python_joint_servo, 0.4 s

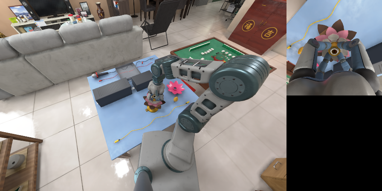R joints 18 -65 -7 131 0 55 0, 397 143 168, 0 0 -100, 68 73 1, 32, tips 0 -25 157, 26 0 157, 0 25 157, -25 0 157. Torso joints 585. Base. Head 8 56. Camera 11 173 745, 55 8 -83, 14 -99 0
arm.servo_j([0.309, -1.133, -0.116, 2.287, -0.002, 0.965, 0.002])
arm.gripper.move(0.032)
arm.move_thumb(0.000, -0.025, 0.157)
arm.move_index(0.026, 0.000, 0.157)
arm.move_middle(0.000, 0.025, 0.157)
arm.move_ring(-0.025, 0.000, 0.157)
torso.move(0.585)
base.move(0.000, 0.000, 0.000)
head.move(0.138, 0.977)

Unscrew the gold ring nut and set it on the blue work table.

arm.servo_j([0.364, -1.205, -0.082, 2.248, 0.002, 0.973, -0.886])
arm.gripper.move(0.017)
arm.move_thumb(0.000, -0.010, 0.150)
arm.move_index(0.004, 0.000, 0.146)
arm.move_middle(0.000, 0.002, 0.145)
arm.move_ring(-0.002, 0.000, 0.145)
head.move(0.136, 0.975)
